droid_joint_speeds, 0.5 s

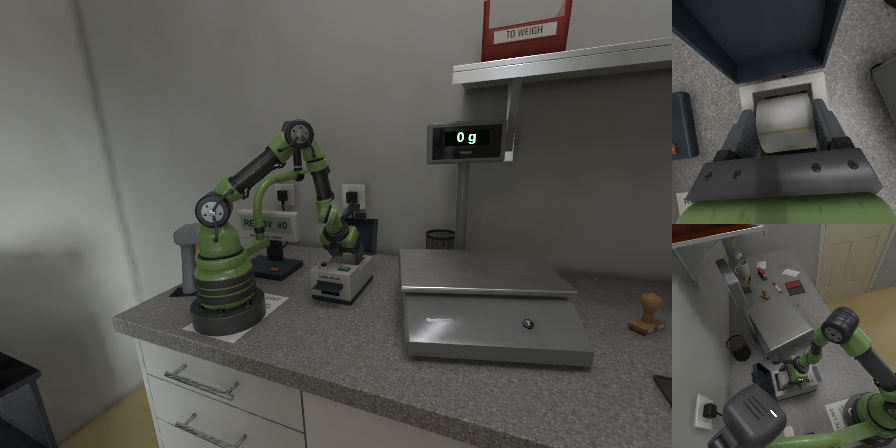R joints -37 47 123 106 38 4, 213 268 98, 1 62 -79, 100 -1 0, 65. Camera 572 -556 419, -42 87 -25, 91 42 -5

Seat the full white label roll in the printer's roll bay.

[0.01, 0.00, -0.01, -0.07, 0.01, 0.04, 0.13]
